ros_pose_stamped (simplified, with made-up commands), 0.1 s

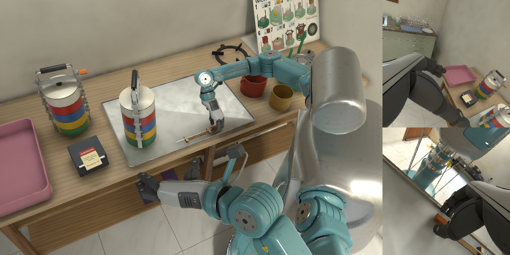R 428 -260 31, 0 0 -100, -68 73 0, 28, tips 15 26 124, 21 68 125, 4 70 125. L 436 317 545, 44 -72 -54, -82 -57 10, 96, tips 15 12 123, 21 -106 124, 4 -106 125. Base. Camera 311 666 1137, 15 -62 -77, -96 -28 4
right_pose: {position: {x: 0.4285, y: -0.2598, z: 0.0314}, orientation: {x: 0.364, y: -0.931, z: -0.001, w: 0.000}}
right_gripper: {position: 0.0282}
right_thumb: {thumb_x: 0.0151, thumb_y: 0.0257, thumb_z: 0.1242}
right_index: {index_x: 0.0210, index_y: 0.0680, index_z: 0.1254}
right_middle: {middle_x: 0.0037, middle_y: 0.0697, middle_z: 0.1249}
left_pose: {position: {x: 0.4356, y: 0.3172, z: 0.5453}, orientation: {x: 0.788, y: -0.385, z: 0.404, w: 0.261}}
left_gripper: {position: 0.0960}
left_thumb: {thumb_x: 0.0151, thumb_y: 0.0119, thumb_z: 0.1231}
left_index: {index_x: 0.0212, index_y: -0.1056, index_z: 0.1243}
left_middle: {middle_x: 0.0041, middle_y: -0.1062, middle_z: 0.1253}
base: {forward: 0.0000, left: 0.0000, turn_left: 0.000}

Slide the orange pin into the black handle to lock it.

right_pose: {position: {x: 0.4285, y: -0.2598, z: 0.0224}, orientation: {x: 0.364, y: -0.931, z: -0.001, w: -0.001}}
right_gripper: {position: 0.0245}
right_thumb: {thumb_x: 0.0151, thumb_y: 0.0267, thumb_z: 0.1242}
right_index: {index_x: 0.0210, index_y: 0.0670, index_z: 0.1254}
right_middle: {middle_x: 0.0047, middle_y: 0.0697, middle_z: 0.1249}
left_pose: {position: {x: 0.4355, y: 0.3170, z: 0.5455}, orientation: {x: 0.788, y: -0.385, z: 0.404, w: 0.261}}
base: {forward: 0.0000, left: -0.0002, turn_left: 0.000}
